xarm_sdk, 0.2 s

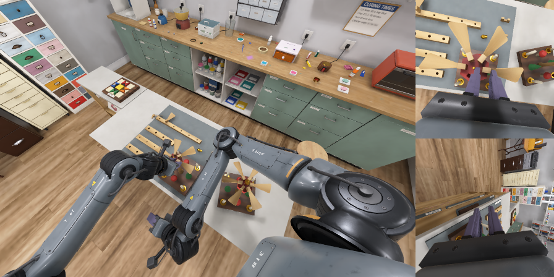R 367 107 216, 76 28 -59, 55 23 81, 19. L 478 -100 253, 11 -45 -88, -97 -23 0, 23. Base. Camera 209 -47 866, 37 -35 -86, -69 -72 0
right.set_servo_cartesian([367.1, 107.3, 216.1, 126.4, 1.5, 111.1])
right.set_gripper_position(168)
left.set_servo_cartesian([477.9, -99.9, 252.9, -179.7, -27.9, -76.8])
left.set_gripper_position(206)
base.move(0.0, 0.0, 0.0)

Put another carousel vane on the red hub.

left.set_servo_cartesian([476.3, -95.5, 264.0, -179.6, -27.9, -76.9])
base.move(0.1, 0.0, 0.0)
